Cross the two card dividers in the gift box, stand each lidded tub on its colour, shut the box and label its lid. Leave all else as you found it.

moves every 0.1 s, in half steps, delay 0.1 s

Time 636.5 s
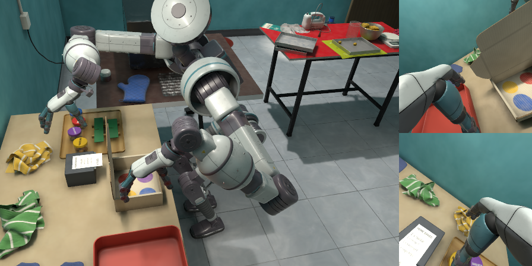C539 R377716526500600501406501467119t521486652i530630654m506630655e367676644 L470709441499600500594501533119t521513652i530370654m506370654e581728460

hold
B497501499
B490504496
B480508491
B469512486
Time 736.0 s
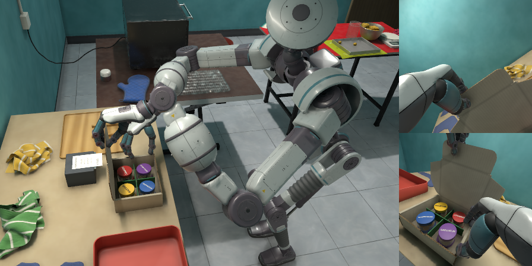C539 R453739518508595470410494457061t522517653i530599655m506598654e493701660 L432690474461590481588543522000t522452653i530433654m506432654e548726442

L516506504491500535500
L516508504491500537500
Rt496501500 L512512503490500539500
Rm500501500 L508516501491500542500
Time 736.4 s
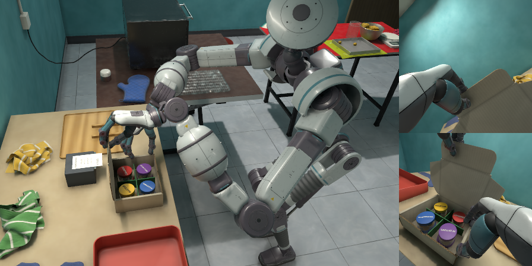C539 R453739518508595470410494457061t521518653i530599655m505599655e493700660 L434690474441577475575564519000t522452653i530433654m506431654e559735439

R498516499 L504524502491500542500e569558505
L498532499490500539500e566558513
L490540498491500537500
L482550497492500534500
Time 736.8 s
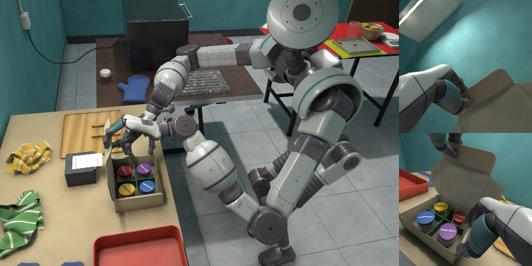C539 R453739518508595470410494457061t521518653i530599655m505599654e493700660 L435692474422556471554583514000t522451652i530432654m506431655e571746440

L474558494493500527500t502485495i499513495m501508496
Rm501500501 L468562493492500523500
L466560492494500519500
L468556493496500516500e516540550
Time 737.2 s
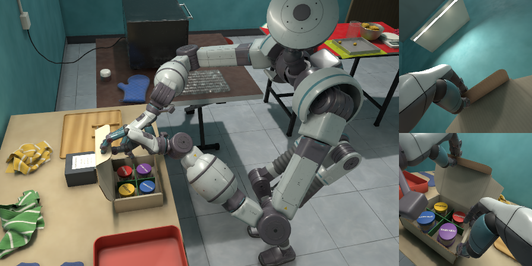C539 R453739518508595470410494457061t521518653i530599655m506599654e493700660 L431700473413538469537593509000t521449652i530431655m506430654e580757449

Rt497500499 L476544494498500510500e510528539
Rm500500501 L482534497500500506500e505518528
L487524499
Rt498500500m500500501
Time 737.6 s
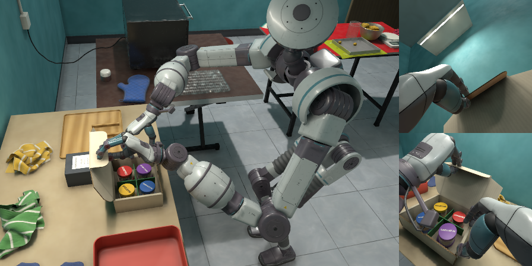C539 R453739518508595470410494457061t521518653i530599655m506599655e493700660 L427704473410529468529596507000t522450653i530431655m506431654e582763456

hold
Rm499500500
L494516500t502488496i499510496m500505498
L496514500t501496499i500503499m500502499
L497512501502498494500t500501500i500499500m500499500
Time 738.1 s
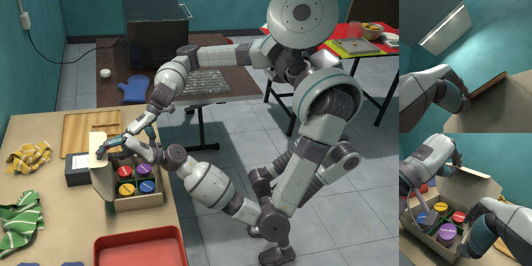C539 R453739518508595470410494457061t520518653i530599655m506599654e493700660 L427705473410529468528596507000t522451653i530431654m506431654e583764457

L501504503503498493500
Rt499499501 L506496502501500492500t500501500
L512486503502500490500t500501500i500500499m500500499
L520480504503500488500t500503500i500498499m500498499
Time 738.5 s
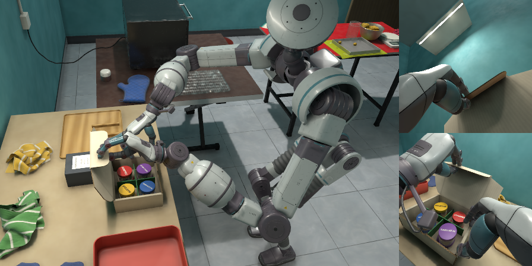C539 R453739518508595470410494456061t521518653i530599655m505598654e493700660 L429704473411532468531595508003t522452653i530428655m506428655e583763456

Rm501500500 L527472507504500486500t500508500i500494499m500493499
L534468506504500484500t500511500i500490500m500489500e495468455
R501512498 L541464500504500484500t500510500i500490500m500489500e497464451
R501508498 L549462492504500484500i500495501m500496501e502464449
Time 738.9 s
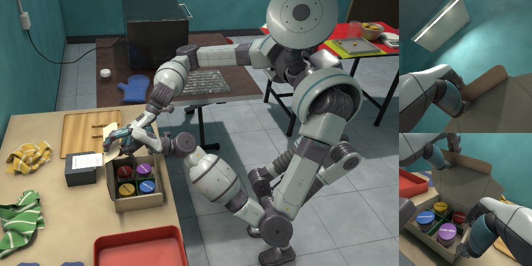C539 R452739518509595470410495456060t521518654i530599655m506598654e493700660 L435697475414541469540591510020t522461653i530420654m506420654e582758448

R497496501499502502500m500501501 L553466483505500483500i500500501e509464447
R493482506496504500500t499501500i500498500m500499501 L555470473508500482500i500502500m500502500e516462446
R480464517488510497500t501505500i500495500m500495500 L549482462516502483500e524464447
R464454533483516495500t501509500i500492500m500491500 L541498454524504484500
